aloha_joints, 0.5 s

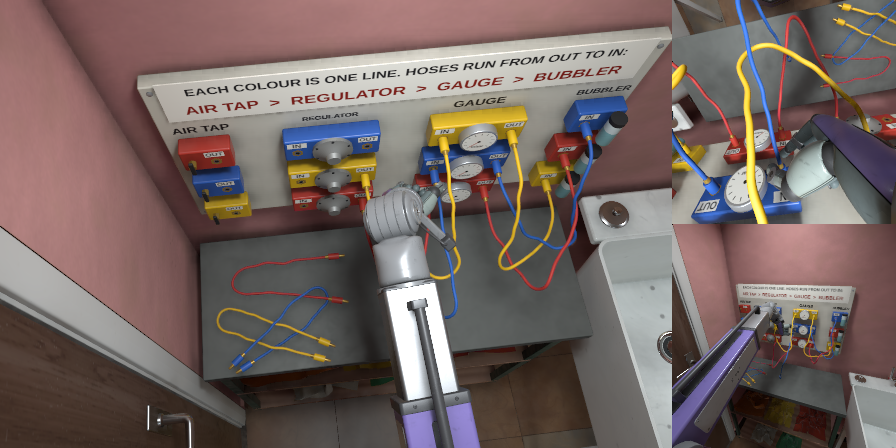R joints 3 103 129 -24 -72 -121, 748 -156 335, 57 -77 -28, 2 35 -94, 0, tips 24 36 120, 15 69 123, 7 33 74, -7 29 67, -17 31 59. Torso joints 686. Base. Camera 327 128 1277, 38 -9 -92, -24 -97 0
[0.055, 1.790, 0.129, -0.413, -1.258, -2.104, 0.00, 0.024, 0.036, 0.120, 0.015, 0.069, 0.123, 0.007, 0.033, 0.074, -0.007, 0.029, 0.067, -0.017, 0.031, 0.059, 0.686, 0.000, 0.000, 0.000]

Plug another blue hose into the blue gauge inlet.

[0.056, 1.787, 0.119, -0.416, -1.220, -2.108, 0.07, 0.016, 0.030, 0.122, 0.015, 0.067, 0.123, 0.007, 0.036, 0.086, -0.009, 0.031, 0.078, -0.018, 0.032, 0.069, 0.686, 0.000, 0.000, 0.000]
